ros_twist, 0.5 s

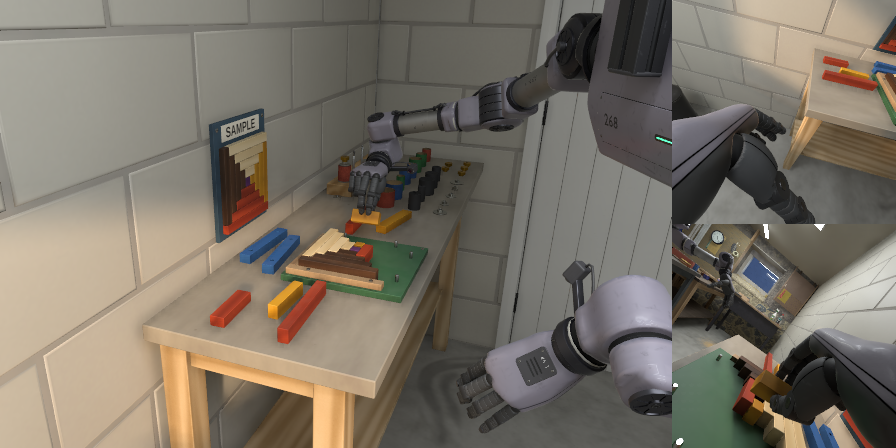R 355 -537 952, 23 51 -83, 34 76 56, 17, tips 15 30 124, 22 62 125, 5 63 125, -12 43 55, -28 40 51. L 236 66 929, -19 -63 -75, -96 -5 29, 96, tips 15 12 123, 26 -105 124, 5 -106 125, -16 -106 122, -40 -102 103. Base. Camera 515 677 1387, -7 -93 -36, -100 6 2

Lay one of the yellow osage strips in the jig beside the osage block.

right_twist: {linear: {x: 0.000, y: 0.000, z: -0.011}, angular: {x: 0.00, y: 0.00, z: 0.00}}
right_gripper: {position: 0.003}
right_thumb: {thumb_x: 0.000, thumb_y: 0.000, thumb_z: 0.000}
right_index: {index_x: 0.000, index_y: 0.000, index_z: 0.000}
right_middle: {middle_x: 0.000, middle_y: 0.000, middle_z: 0.000}
right_ring: {ring_x: 0.000, ring_y: 0.000, ring_z: 0.000}
right_little: {little_x: 0.000, little_y: 0.000, little_z: 0.000}
left_twist: {linear: {x: 0.000, y: 0.000, z: 0.000}, angular: {x: 0.00, y: 0.00, z: 0.00}}
left_gripper: {position: 0.096}
left_thumb: {thumb_x: 0.000, thumb_y: 0.000, thumb_z: 0.000}
left_index: {index_x: 0.000, index_y: 0.000, index_z: 0.000}
left_middle: {middle_x: 0.000, middle_y: 0.000, middle_z: 0.000}
left_ring: {ring_x: 0.000, ring_y: 0.000, ring_z: 0.000}
left_little: {little_x: 0.000, little_y: 0.000, little_z: 0.000}
cmd_vel: {linear: {x: 0.002, y: 0.005}, angular: {z: 0.000}}
